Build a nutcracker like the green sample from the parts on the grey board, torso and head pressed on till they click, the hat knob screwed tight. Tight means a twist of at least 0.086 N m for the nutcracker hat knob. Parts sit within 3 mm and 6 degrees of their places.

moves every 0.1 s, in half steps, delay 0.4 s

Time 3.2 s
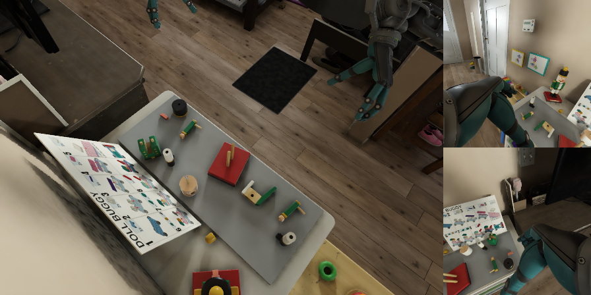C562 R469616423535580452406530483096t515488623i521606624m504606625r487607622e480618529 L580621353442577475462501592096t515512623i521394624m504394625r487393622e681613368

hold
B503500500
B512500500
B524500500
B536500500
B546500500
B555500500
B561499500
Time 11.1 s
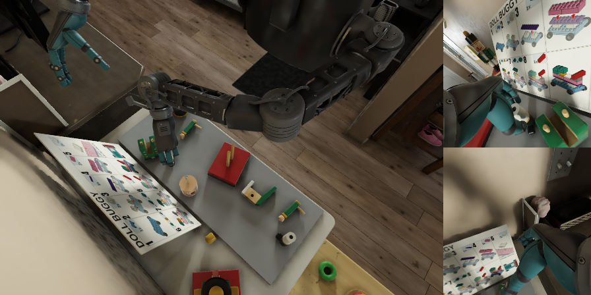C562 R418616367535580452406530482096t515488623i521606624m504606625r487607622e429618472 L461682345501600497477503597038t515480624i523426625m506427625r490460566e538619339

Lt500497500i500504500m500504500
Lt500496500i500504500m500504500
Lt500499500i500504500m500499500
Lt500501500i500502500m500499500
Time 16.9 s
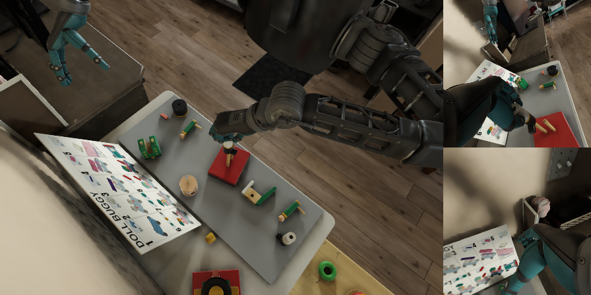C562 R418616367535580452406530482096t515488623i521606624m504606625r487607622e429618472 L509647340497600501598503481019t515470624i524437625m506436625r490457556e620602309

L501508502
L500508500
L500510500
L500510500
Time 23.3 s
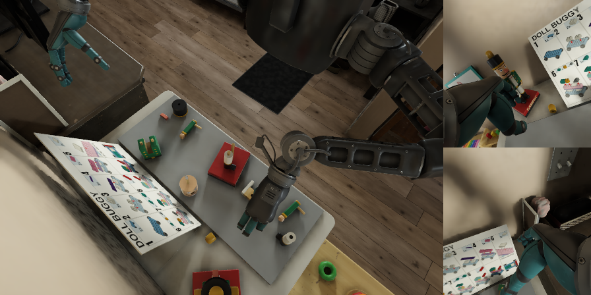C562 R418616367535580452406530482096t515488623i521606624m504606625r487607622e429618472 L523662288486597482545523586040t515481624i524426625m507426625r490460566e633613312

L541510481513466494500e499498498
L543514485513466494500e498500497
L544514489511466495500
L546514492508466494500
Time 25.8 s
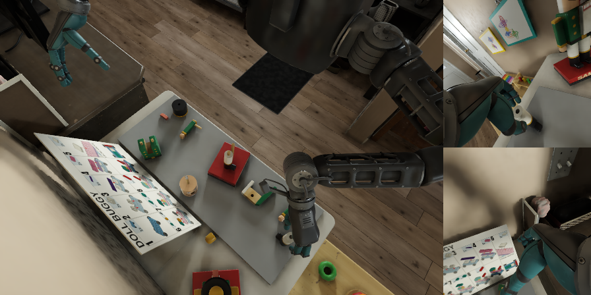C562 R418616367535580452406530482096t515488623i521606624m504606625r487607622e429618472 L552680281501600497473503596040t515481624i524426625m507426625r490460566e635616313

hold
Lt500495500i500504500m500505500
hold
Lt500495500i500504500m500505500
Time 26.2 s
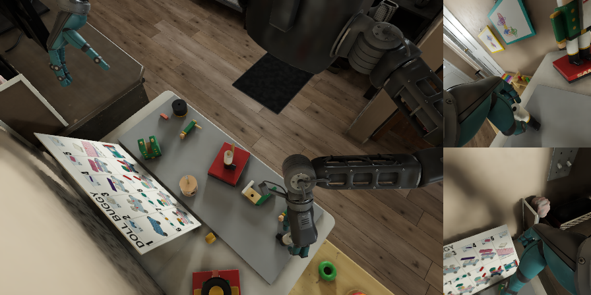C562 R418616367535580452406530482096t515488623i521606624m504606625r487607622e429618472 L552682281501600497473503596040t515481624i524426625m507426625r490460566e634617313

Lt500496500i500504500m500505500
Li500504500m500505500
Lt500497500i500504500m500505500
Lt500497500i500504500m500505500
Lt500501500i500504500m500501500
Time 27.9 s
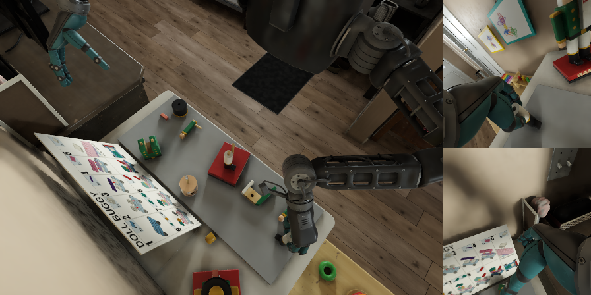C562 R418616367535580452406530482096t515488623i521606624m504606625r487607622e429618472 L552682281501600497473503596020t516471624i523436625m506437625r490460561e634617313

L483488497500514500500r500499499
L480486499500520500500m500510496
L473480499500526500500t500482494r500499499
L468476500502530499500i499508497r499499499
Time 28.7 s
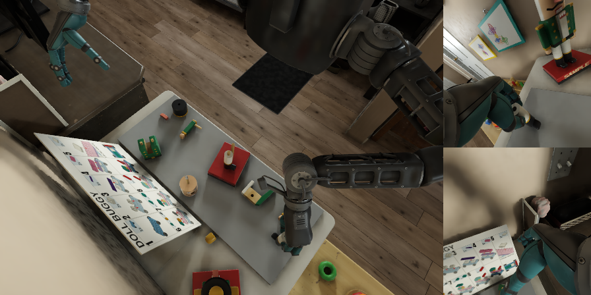C562 R418616367535580452406530482096t515488623i521606624m504606625r487607622e429618472 L548679281501600497489503599019t516472624i524437625m507437625r490458556e634615313

L464472518492536506500
L465474520489536505500
L467476523489534505500
L468476525487534506500
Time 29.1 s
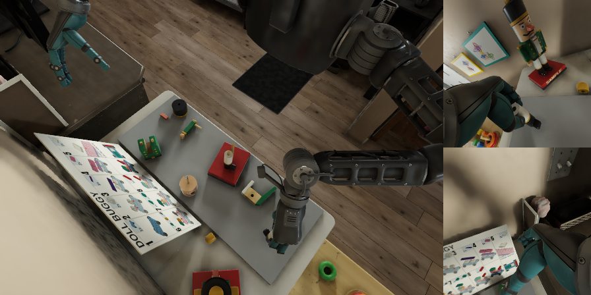C562 R418616367535580452406530482096t515488623i521606624m504606625r487607622e429618472 L540674282500600497515503599019t515471624i524437625m506437625r489457556e634614313

L468476527487534506500e511494502
L468476527487534506500e508492504
L469476529487534506500e508496504
L471478532486534505500e508498504
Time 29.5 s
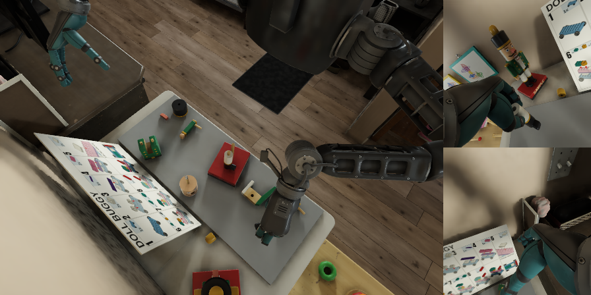C562 R418616367535580452406530482096t515488623i521606624m504606625r487607622e429618472 L532668286495599490540511591019t515471624i523437625m506437626r489457556e635613313

L472478534486534505500e505498504
L471476535488534504500
L472476537488536501500
L471476539490536500500
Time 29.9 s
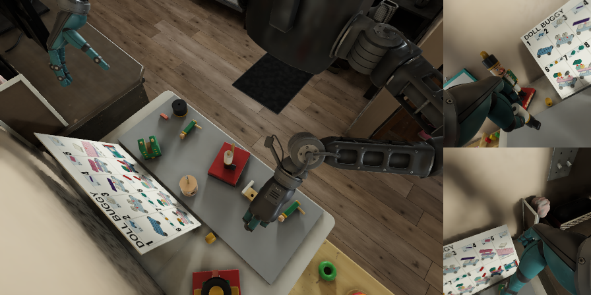C562 R418616367535580452406530482096t515488623i521606624m504606625r487607622e429618472 L525663291487598483561521577019t515471624i523437625m506437626r489457556e637612314

L473478538492536499500
L474480540492536496500
L475480542494536495500
L478480542497536492500
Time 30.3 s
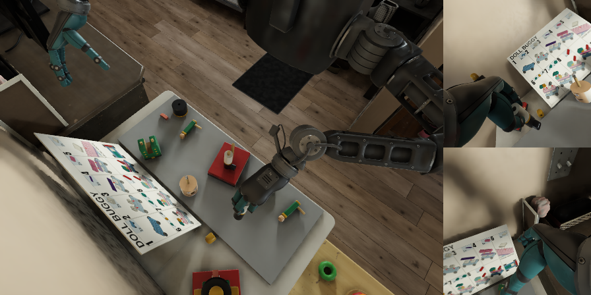C562 R418616367535580452406530482096t515488623i521606624m504606625r487607622e429618472 L518658299480595478577529556019t515471624i523437625m506437626r489457556e638612314

L480480541499536491500
L480482541500536490500e483478493
L483484541502534489500
L486486539501534487500
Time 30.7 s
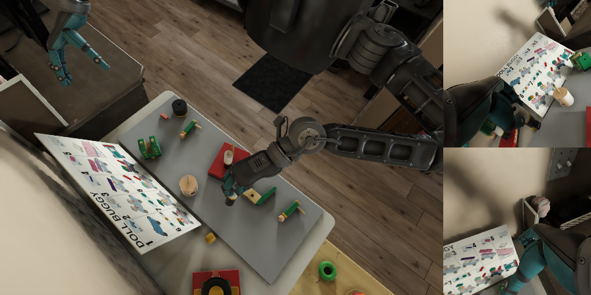C562 R418616367535580452406530482096t515488623i521606624m504606625r487607622e429618472 L512653308477595478590529532019t515471624i523437625m506437626r489457556e636610314

L487488538502534486500
L487488538505534487500
L490488538505534487500
L492490537505534487500
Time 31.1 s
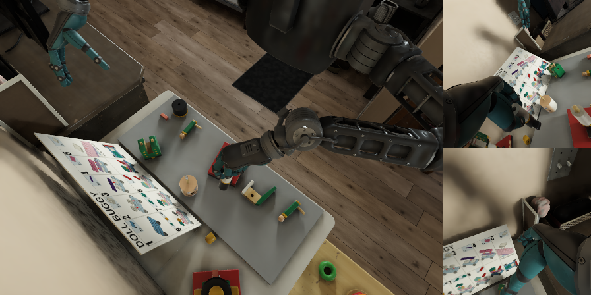C562 R418616367535580452406530482096t515488623i521606624m504606625r487607622e429618472 L508649317479596484597523507019t515471624i523437625m506437626r489457556e632606312

L496492537507536485500
L498494536508536487500
L500496534506534488500
L502498535505534489500e469496495
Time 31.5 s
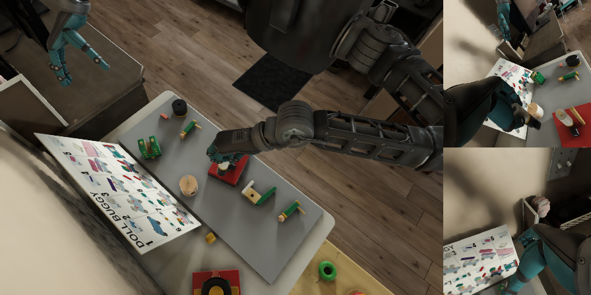C562 R418616367535580452406530482096t515488623i521606624m504606625r487607622e429618472 L506647325485598491598513483019t515471624i523437625m506437626r489457556e626604310

L505498535506536491500e472498495
L510500535505536494500e478502496
L511502534505536497500
L515504531502536499500
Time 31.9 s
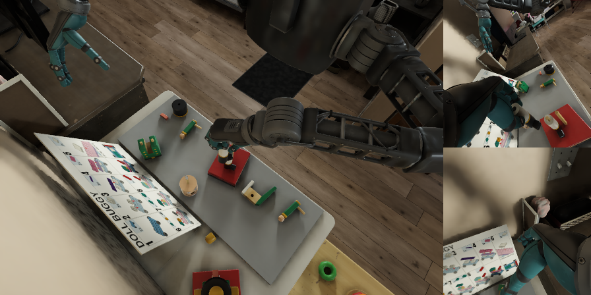C562 R418616367535581452406530482096t515488623i521606624m504606625r487607622e429618472 L506646333493600498591506459019t515471624i523437625m506437626r489457556e619603309

L516506526500532500500
L515506521500526500500
L513504515500520500500
L511504512500516500500
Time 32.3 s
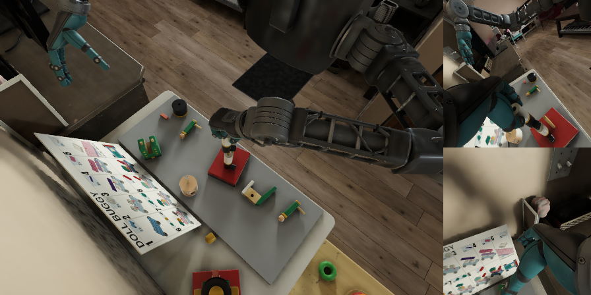C562 R418616367535580452406530482096t515488623i521606624m504606625r487607622e429618472 L508645341498600503577504436019t515471624i523437625m506437626r489457556e614604308

L509504509500512500500
L507504507502510499500
hold
hold
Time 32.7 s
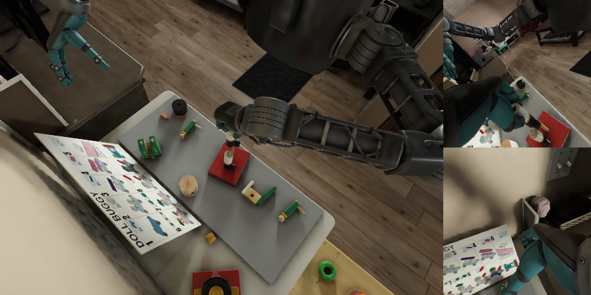C562 R418616367535580452406530482096t515488623i521606624m504606625r487607622e429618472 L511646345498600504562504422019t515471624i523437625m506437626r489457556e612606307

hold
hold
hold
L502502499500504500500
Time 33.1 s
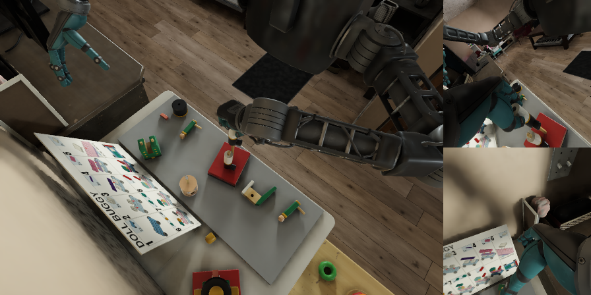C562 R418616367535580452406530482096t515488623i521606624m504606625r487607622e429618472 L512647347498600504557504418019t515471624i523437625m506437626r489457556e611607307

L503506500500512500500
L503508500500516500500
L502508499500518500500
L502508499500514500500
L502510499e500498500
L502510499
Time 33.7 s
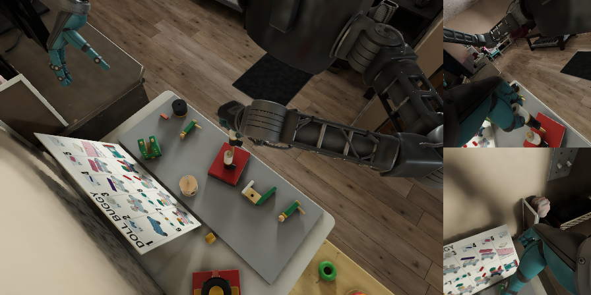C562 R418616367535580452406530482096t515488623i521606624m504606625r487607622e429618472 L513648347499600504552504415019t515471624i523437625m506437626r489457556e611607307

L502508499t500481494i499510496m500512495
L500508500
L500510500
L500508500
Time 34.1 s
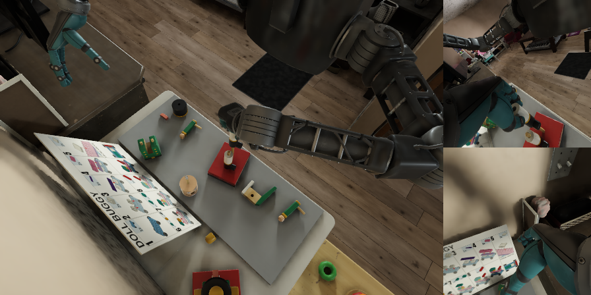C562 R418616367535580452406530482096t515488623i521606624m504606625r487607622e429618472 L513650347499600504545504411019t515471624i523437625m506437626r489457556e609608307

hold
hold
hold
L500510500
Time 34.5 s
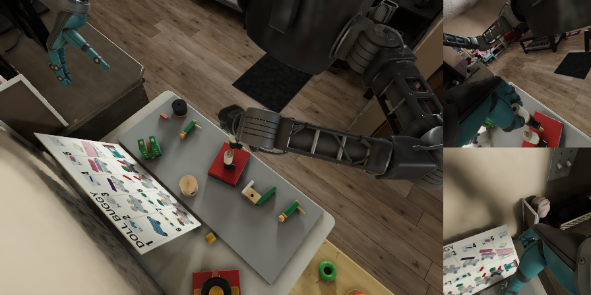C562 R418616367535580452406530482096t515488623i521606624m504606625r487607622e429618472 L513652347499600504545504411019t514471624i524438625m507437626r489457556e609608307

L500522500
L500534500
L500540500
L500550500
L500556500e500516500
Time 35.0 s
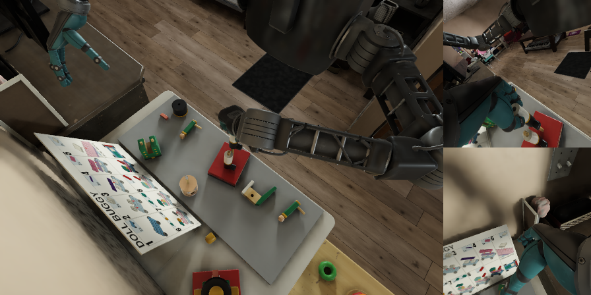C562 R418616367535580452406530482096t515488623i521606624m504606625r487607622e429618472 L513653347499600504545504411019t514471624i524438625m507437626r489457556e609609307

L500550500e500512500
L500540500
L500534500
L500526500
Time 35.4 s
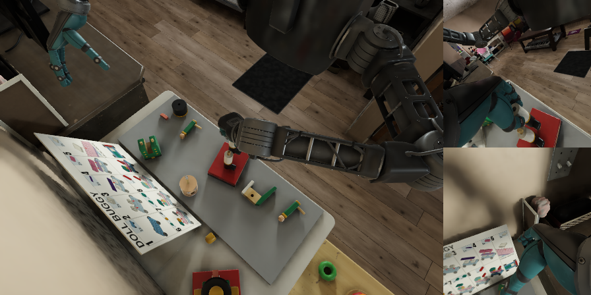C562 R418616367535580452406530482096t515488623i521606624m504606625r487607622e429618472 L513662347499600504546504411019t514471624i524438625m507437626r489457556e609613307

L500520500t502481494i498509497
L500516500
L500512500
L500508500
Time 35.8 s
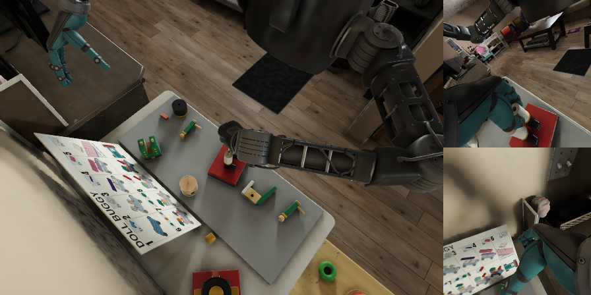C562 R418616367535581452406530482096t515488623i521606624m504606625r487607622e429618472 L513671347499600504545504411019t514471624i524438625m507437626r489457556e609615307

L500504500
L500502500
hold
hold
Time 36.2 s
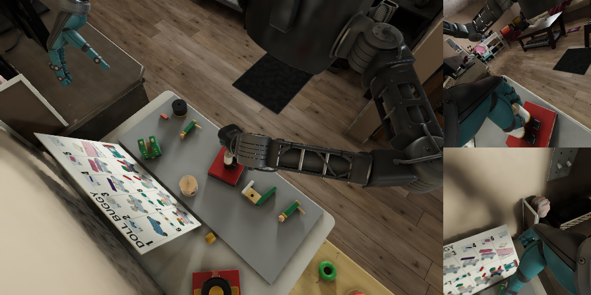C562 R418616367535580452406530482096t515488623i521606624m504606625r487607622e429618472 L513675347499600504545504411019t515472624i524438625m507437625r489457556e609617307

Lt500490498i499504499m500506498
Lt499500500i500501500m500501500
Lt500502500i500498500m500498500
Lt500504500i500496500m500496500
Lt500505500i500493500m500491500r500501502
Li500493501m500492500r501502506
Lt500502500i500496500m500496499r501503507
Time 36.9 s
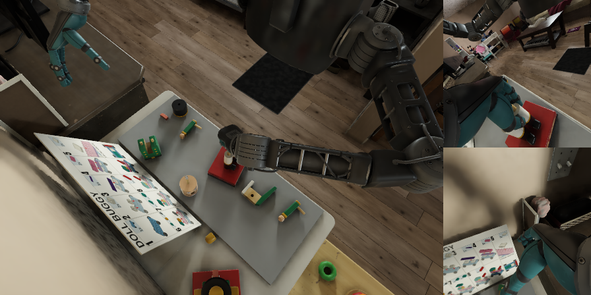C562 R418616367535580452406530482096t515488623i521606624m504606625r487607622e429618472 L513675347499600504545504411022t515473624i524437625m507437626r489457556e609617307

Lr500501506
Lm500501500r500500504
Lr500500503
hold
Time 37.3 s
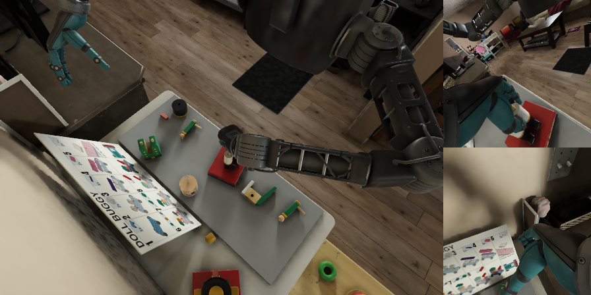C562 R418616367535580452406530482096t515488623i521606624m504606625r487607622e429618472 L513675347499600504545504411034t515478624i524429626m507428626r490459560e609617307

Lt500499500
hold
L500496500500496500500t500512500i500488500m500488500
L499490498500490500500t500524500i500476500m500476500
L500482497500480497500t500522500i500478500m500478500
L500476497500474497500
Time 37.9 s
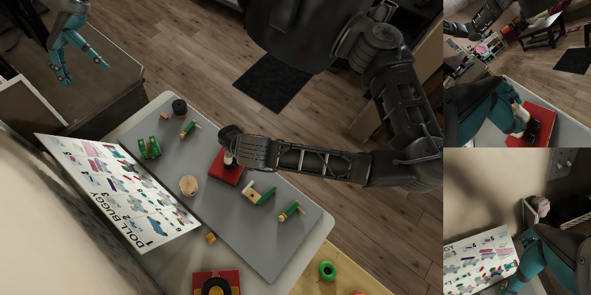C562 R418616367535580452406530482096t515488623i521606624m504606625r487607622e429618472 L513675347499600504545504411034t515478624i524429625m507429625r490460566e609617307

L500474497500470497500
L502474496500466497500e526476502
L502472496500462497500
L503474493500462497500
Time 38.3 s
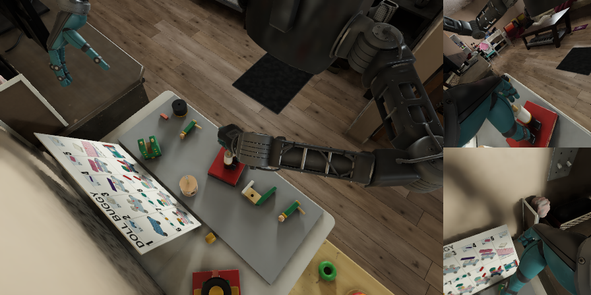C562 R418616367535580452406530482096t515488623i521606624m504606625r487607622e429618472 L513673346500600504552504415075t515498625i524408625m507408626r490460566e610616307

L504478492500462497500
L503482491500462497500
L503482491500462497500
L505486489500462497500
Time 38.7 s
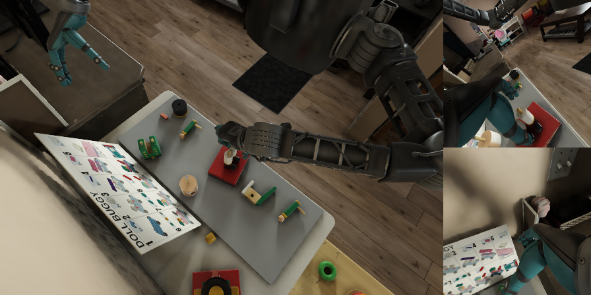C562 R418616367535580452406530482096t515488623i521606624m504606625r487607622e429618472 L514667346501600505572503430083t515502624i524404625m507404626r490460566e616612308

L506488488499462498500
L507490485499462498500
L505492487499462498500e518488505
L505494487499462498500e515488504
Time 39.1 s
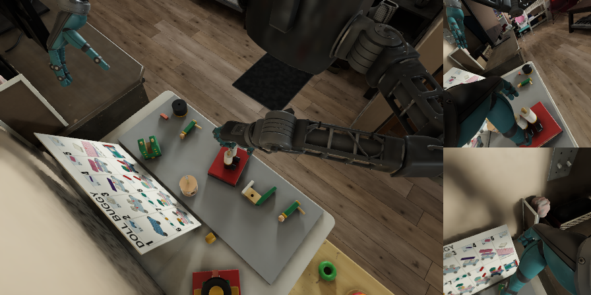C562 R418616367535580452406530482096t515488623i521606624m504606625r487607622e429618472 L514663344502600505588501453083t515502624i524404625m507404626r490460566e621609309

L507496485497462500500e513488505
L507498485497462500500
L507498485500462500500
L507500483500462500500
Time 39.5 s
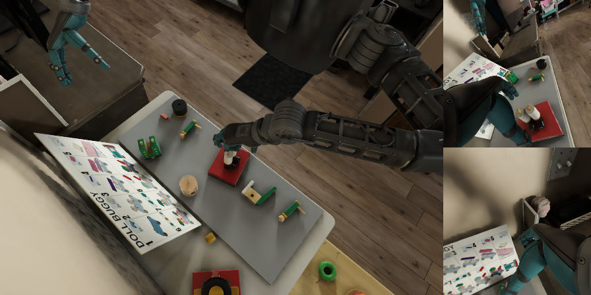C562 R418616367535580452406530482096t515488623i521606624m504606625r487607622e429618472 L516661341502600505598499480083t515502624i524404625m507404626r490460566e625607310

L507504483499462498500
L507506483499462498500
L507506483499462498500
L507506483499462498500
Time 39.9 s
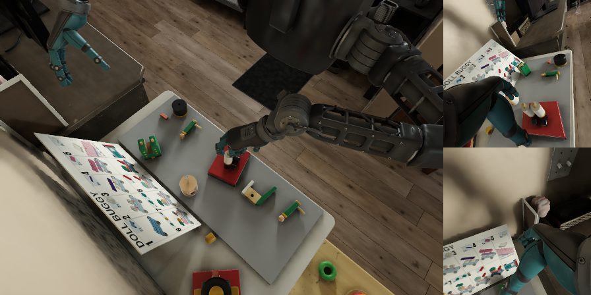C562 R418616367535580452406530482096t515488623i521606624m504606625r487607622e429618472 L517660338501600504600499508083t515502624i524404625m507404626r490460566e627605311

L507508483499462498500
L509510482499462498500
L509512482498462497500e484492494
L507512483499462496500
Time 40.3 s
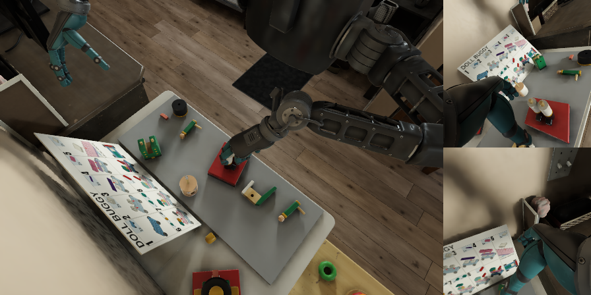C562 R418616367535580452406530482096t515488623i521606624m504606625r487607622e429618472 L519661334501600504593498535083t515502624i524404625m507404626r490460566e628606311

L507512483499462496500
L507516483499462496500
L507516483499462496500
L507516483501462494500
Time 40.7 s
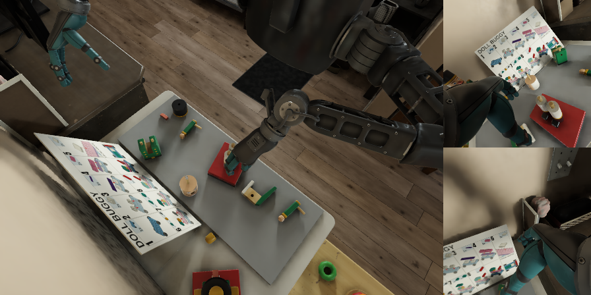C562 R418616367535580452406530482096t515488623i521606624m504606625r487607622e429618472 L521664330501600504580497560083t515502624i524404625m507404626r490460566e625606310

L507516483501462494500
L507516483501464494500
L507518483499464496500
L506518484500462493500e467498494
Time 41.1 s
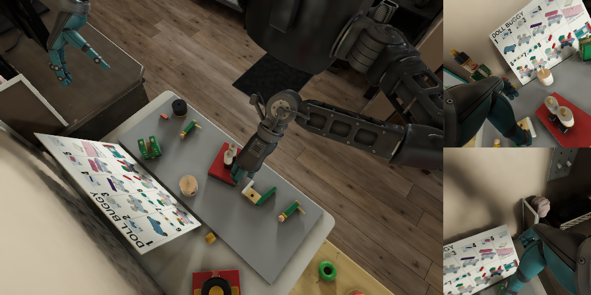C562 R418616367535581452406530482096t515488623i521606624m504606625r487607622e429618472 L522667326503600504559495580083t515502624i524404625m507404626r490460566e619606309

L506518484500462493500e463498496
L506518484500464493500e464502498
L508520487500464493500
L506518488500462493500
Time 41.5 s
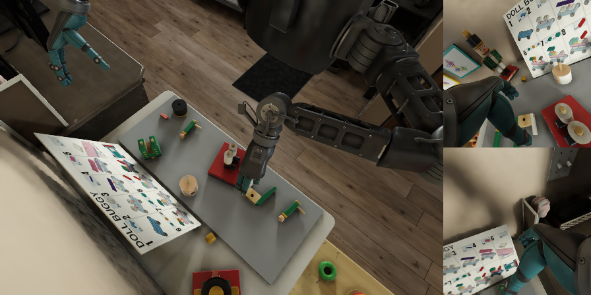C562 R418616367535581452406530482096t515488623i521606624m504606625r487607622e429618472 L524670323506600506535492593083t515502624i524404625m507404626r490460566e614607307

L504518488500462493500
L504518488499464491500
L504518488499464491500
L505518489499464491500e467492501
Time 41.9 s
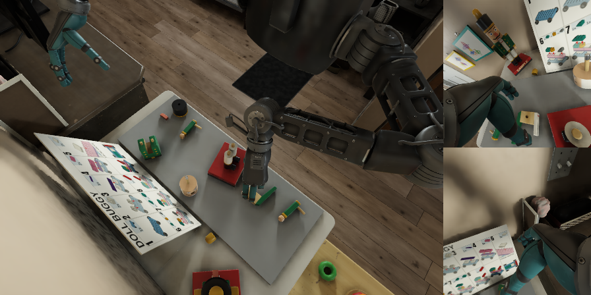C562 R418616367535580452406530482096t515488623i521606624m504606625r487607622e429618472 L526674319509599508508491599083t515502624i524404625m507404626r490460566e606607307

L504520492499462491500e459472504
L503518491497462492500e456468506
L504516492495464493500e457472508
L504516495495464493500e460476509
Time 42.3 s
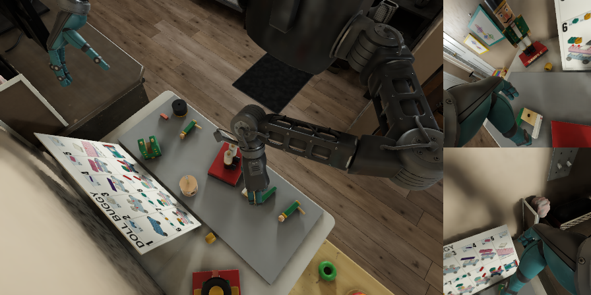C562 R418616367535581452406530482096t515488623i521606624m504606625r487607622e429618472 L527678317512599511479492598083t515502624i524404625m507404626r490460566e599610307

L502516496495466493500e464484508
L502514496495468493500e469490507
L502510499497474495500
L502508499498480497500
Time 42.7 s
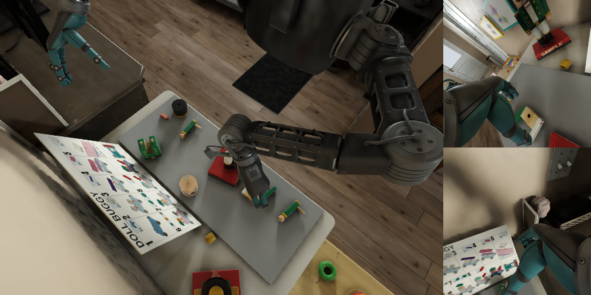C562 R418616367535580452406530482096t515488623i521606624m504606625r487607622e429618472 L528682315515598512453496588083t515502624i524404625m507404626r490460566e591604308

L502506499498484497500
L500504500498486497500e488496504
L498504501499490498500
hold
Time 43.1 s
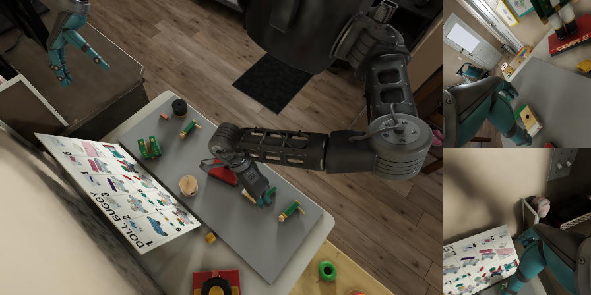C562 R418616367535580452406530482096t515488623i521606624m504606625r487607622e429618472 L528685314516598513434501575083t515502624i524404625m507404626r490460566e584602309

hold
hold
hold
hold
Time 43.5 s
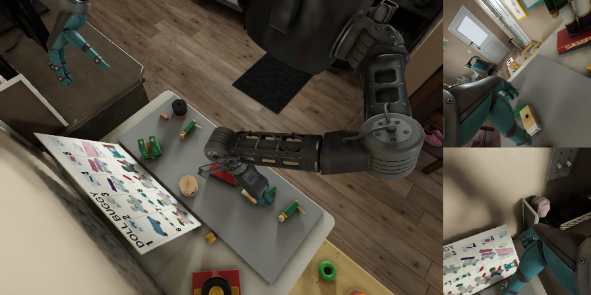C562 R418616367535581452406530482096t515488623i521606624m504606625r487607622e429618472 L528686314517598513426504568083t515502624i524404625m507404626r490460566e582602310

L503518500
L507536503502500499500
L507540503
L504534502e491512501
L501528502
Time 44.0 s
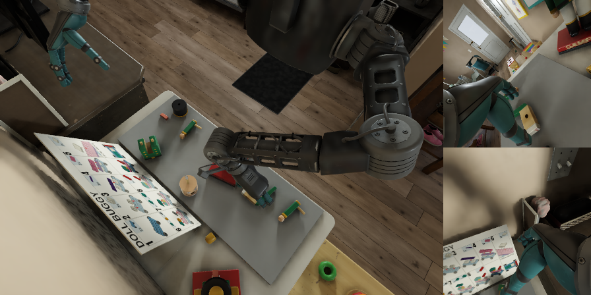C562 R418616367535580452406530482096t515488623i521606624m504606625r487607622e429618472 L528686314517598513426504567083t515502624i524404625m507404626r490460566e582603310

L501522502
L501512502
hold
hold
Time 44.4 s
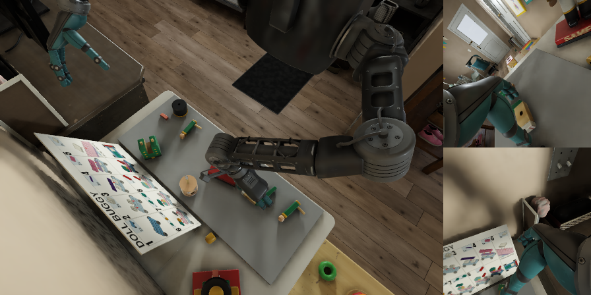C562 R418616367535580452406530482096t515488623i521606624m504606625r487607622e429618472 L530694315517598514426504567083t515502624i524404625m507404626r490460566e581606310

Lt500496500i500506500m500505500
hold
Lt500495500i500506500
Lt501495500i500506500m500505500
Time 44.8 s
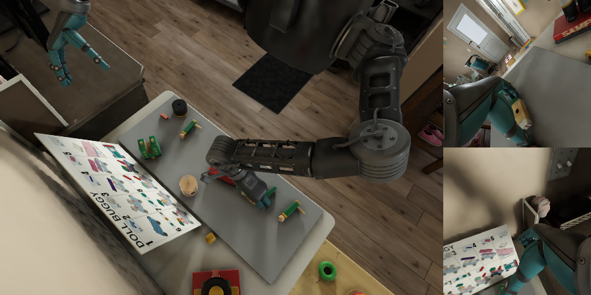C562 R418616367535580452406530482096t515488623i521606624m504606625r487607622e429618472 L530696315517598514426504567083t515502624i524404625m507404626r490460566e580607310

Lt501495500i500506500
Lt500495500i500506500m500505500
Lt500499500i500501500m500505500
L502502499t500495500i500502500m500502499
